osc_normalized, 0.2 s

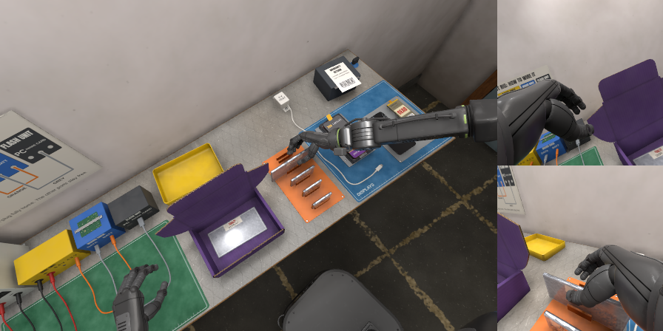R 545 -226 110, 12 66 -74, 99 -8 9, 28, tips 13 19 105, 17 59 105, 3 59 106, -11 60 102, -23 61 92. L 507 225 271, 37 -50 -78, -85 16 -50, 27, tips 13 -20 105, 18 -59 106, 3 -59 105, -10 -60 102, -23 -62 92. Base. Camera 341 44 808, 37 -20 -91, -67 -73 -11

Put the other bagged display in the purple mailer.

[0.013, -0.003, -0.116, 0.000, 0.000, 0.000, 0.32, 0.000, 0.000, 0.000, 0.000, 0.000, 0.000, 0.000, 0.000, 0.000, 0.000, 0.000, 0.000, 0.000, 0.000, 0.000, 0.000, 0.000, 0.000, 0.000, 0.000, 0.000, 0.33, 0.000, 0.000, 0.000, 0.000, 0.000, 0.000, 0.000, 0.000, 0.000, 0.000, 0.000, 0.000, 0.000, 0.000, 0.000, 0.000, 0.000, 0.000]
